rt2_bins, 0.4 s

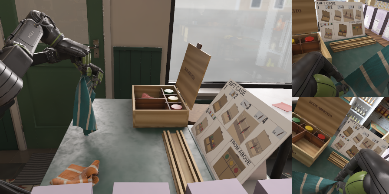R 454 -14 1112, 16 16 -98, 98 7 17, 0, tips 11 42 123, 17 50 125, 6 45 63, -10 43 56, -22 42 51. L 457 140 992, -3 -67 -74, -99 13 -7, 0, tips 16 -39 125, 18 -52 126, 6 -45 63, -10 -43 56, -22 -41 51. Base. Camera 614 -832 1347, 9 92 -38, 100 -8 4

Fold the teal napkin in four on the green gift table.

0 125 122 121 135 128 128 254 128 128 128 128 128 128 128 128 128 128 128 128 128 128 128 125 141 149 154 120 134 255 128 128 128 128 128 128 128 128 128 128 128 128 128 128 128 128 128 128
